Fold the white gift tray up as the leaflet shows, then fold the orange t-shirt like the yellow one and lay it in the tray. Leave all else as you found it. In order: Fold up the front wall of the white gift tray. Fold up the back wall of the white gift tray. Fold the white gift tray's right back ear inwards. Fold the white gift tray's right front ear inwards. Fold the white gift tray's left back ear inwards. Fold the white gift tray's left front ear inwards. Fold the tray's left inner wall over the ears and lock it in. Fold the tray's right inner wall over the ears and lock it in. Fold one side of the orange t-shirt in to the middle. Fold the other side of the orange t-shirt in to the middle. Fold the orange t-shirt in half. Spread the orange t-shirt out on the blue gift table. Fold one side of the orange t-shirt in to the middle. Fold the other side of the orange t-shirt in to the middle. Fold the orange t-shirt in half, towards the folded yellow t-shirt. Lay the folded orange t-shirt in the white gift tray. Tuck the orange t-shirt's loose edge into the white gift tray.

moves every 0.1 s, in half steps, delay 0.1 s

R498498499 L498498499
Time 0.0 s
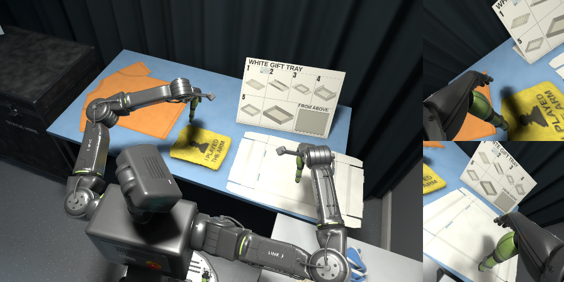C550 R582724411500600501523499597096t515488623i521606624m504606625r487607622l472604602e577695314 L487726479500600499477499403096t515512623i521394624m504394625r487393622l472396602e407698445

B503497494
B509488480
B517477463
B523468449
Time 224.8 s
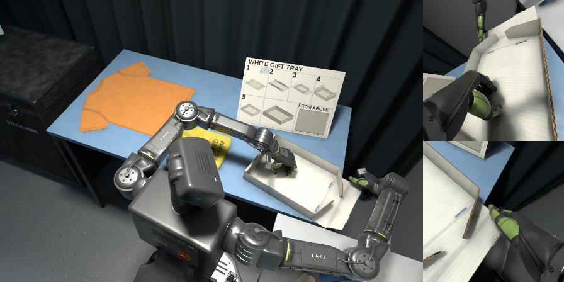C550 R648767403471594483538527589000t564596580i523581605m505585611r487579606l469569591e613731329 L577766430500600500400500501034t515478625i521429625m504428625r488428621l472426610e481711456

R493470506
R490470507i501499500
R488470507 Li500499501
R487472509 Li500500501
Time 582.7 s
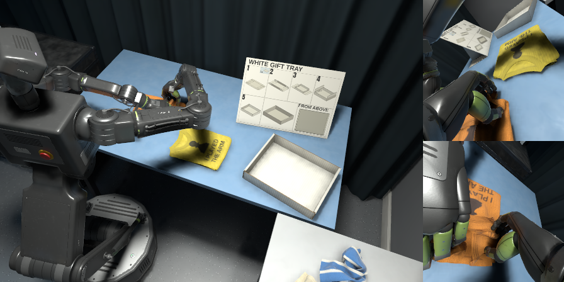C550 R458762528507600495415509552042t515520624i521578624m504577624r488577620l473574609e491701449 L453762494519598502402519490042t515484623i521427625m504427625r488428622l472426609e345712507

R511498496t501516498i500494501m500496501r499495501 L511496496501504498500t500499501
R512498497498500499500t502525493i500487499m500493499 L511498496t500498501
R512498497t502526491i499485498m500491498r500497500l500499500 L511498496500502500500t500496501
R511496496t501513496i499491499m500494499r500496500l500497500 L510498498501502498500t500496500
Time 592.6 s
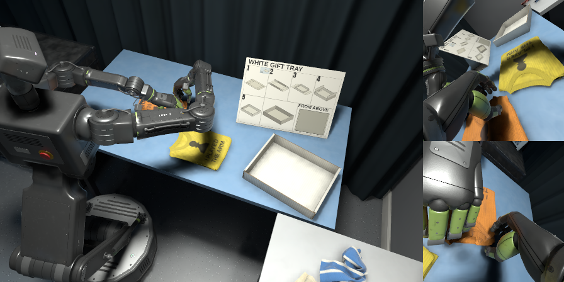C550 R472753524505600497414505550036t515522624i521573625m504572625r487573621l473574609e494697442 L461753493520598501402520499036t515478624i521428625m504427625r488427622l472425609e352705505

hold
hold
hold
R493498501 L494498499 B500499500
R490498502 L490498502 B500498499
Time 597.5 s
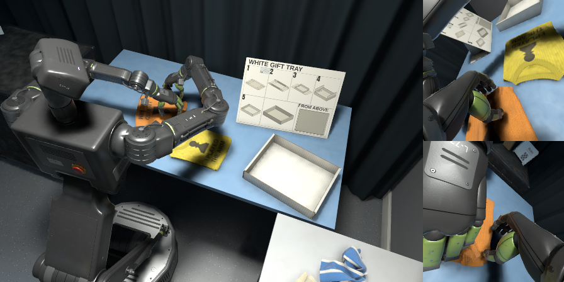C550 R460753531500600500407500536052t515513624i521580625m504580625r487581621l473583609e506704455 L458753500503600500401503486051t515486624i521420625m504419625r487419622l472417609e357700510

L497498501499498502500
hold
hold
hold
R498500499500498500500 L496502498
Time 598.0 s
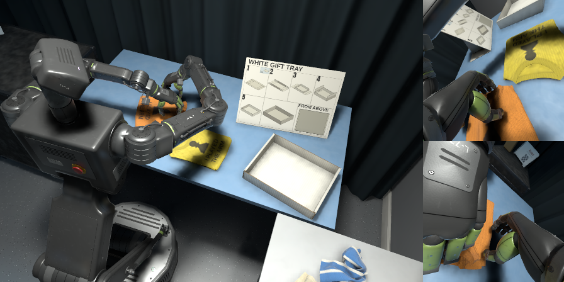C550 R459753532500600500406500535052t515513624i521580625m504580625r487581621l473583609e505704456 L458754500502600500401502484051t515486624i521420625m504419625r487419622l472417609e358699510

R496506498500496500500 L496506500500502500500
R497512496500494500500 L494514504
R497518496500492500500 L493520506501502503500
R497520496501490498500 L493522506
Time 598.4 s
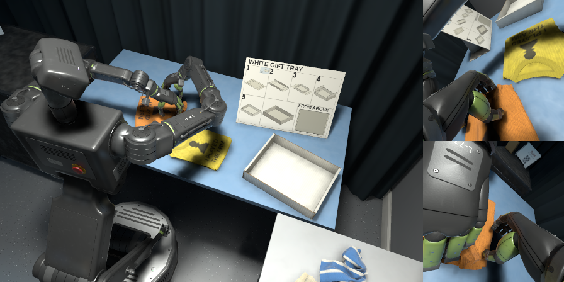C550 R459755532500600500405500532052t515513624i521580625m504580625r487581621l473583609e505705456 L458755501502600500401502485051t515486624i521420625m504419625r487419622l472417609e358700510

R495520496501490498500 L494520504
R497514496500492500500 L494514504500502500500
R497508496 L496508500
R496502498500498500500
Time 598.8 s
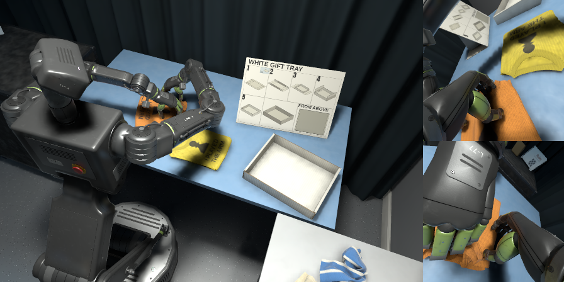C550 R459760531500600500403500526052t515513624i521580625m504580625r487581621l473583609e503707457 L457760502500600500401500486051t515486624i521420625m504419625r488419622l472417609e357702510

L498500499
hold
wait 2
R499500497 L496500498
R499504497 L496504498
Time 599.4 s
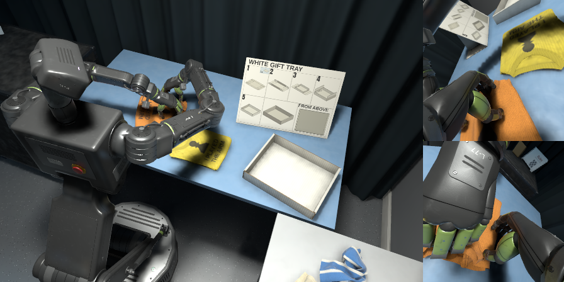C550 R458760531500600500403500525052t515513624i521580625m504580625r487581621l473583609e503708457 L457761502500600500401500487051t515486624i521420625m504419625r487419622l472417609e357702510

R498506499 L498506499
R498506499 L498506499
R498504499 L498506499
R496504498 L498506499
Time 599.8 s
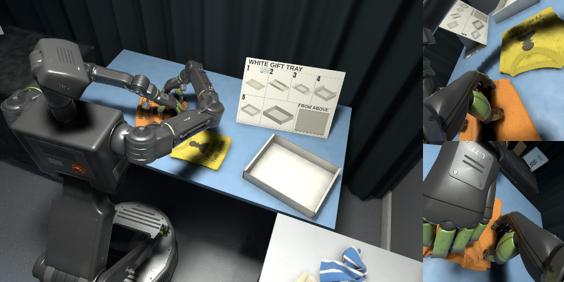C550 R459762531500600500403500525052t515513624i521580625m504580625r487581621l473583609e502708457 L457762502500600500401500487051t515486624i521420625m504419625r487419622l472417609e357703509

R496504498 L499504497t501501500
R498506499 L496506498
R498506499 L496506498
R496504498 L498506499
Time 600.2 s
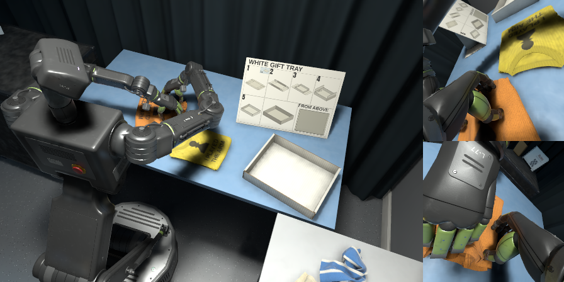C550 R458763531500600500403500525052t515513624i521580625m504580625r487581621l473583609e502709457 L457764502500600500401500487051t515486624i521420625m504419625r487419622l472417609e357704509

R499504497
R499506497 L496504498
L496504498
R498504499i500501501 Lt500501500
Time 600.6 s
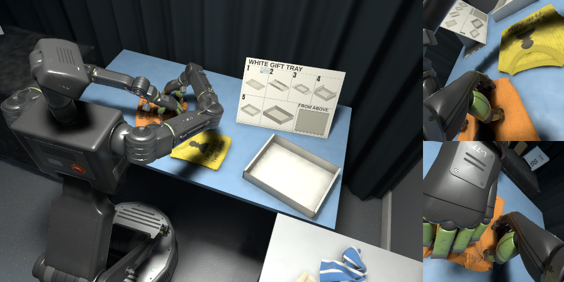C550 R458764531500600500403500525051t515513624i521580625m504580625r487581621l473583609e502710457 L457764502500600500401500487052t515486624i521420625m504419625r488419622l472417609e357704509

L498506499
R498504499
Rm501501500 Li500499500
Ri501502500 Lm500501500
Lt500501501
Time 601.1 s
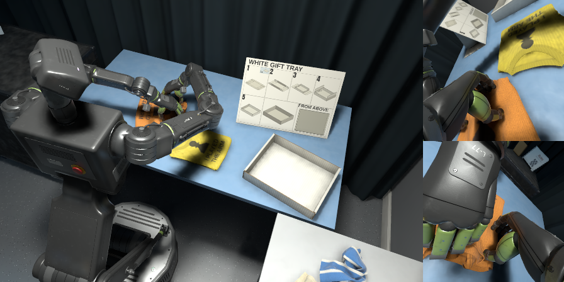C550 R458765531499600500403499525051t515513624i521579626m504580625r487581621l473583609e501710457 L457765502500600500401500487052t515487624i521420625m504419625r488419622l472417609e358705509

hold
hold
R499506497500500500500i500502500m499501501 L496506498499500502500
R499506497501500503500 L496506498500500504500
R499506497502500505500 L496506498500500504500
